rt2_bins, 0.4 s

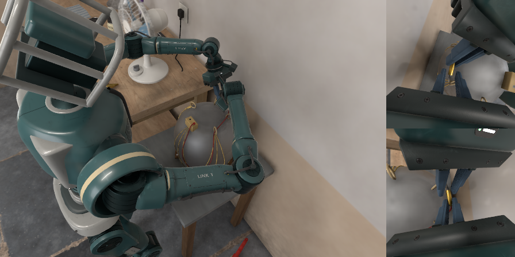R 580 21 334, 39 44 -81, 88 9 47, 10. L 578 56 333, 8 -41 -91, -99 -9 -5, 22. Base. Camera -4 -539 1118, 38 51 -77, 83 -56 4

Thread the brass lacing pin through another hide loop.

0 130 129 126 118 136 141 255 124 137 134 123 134 135 203 128 128 128
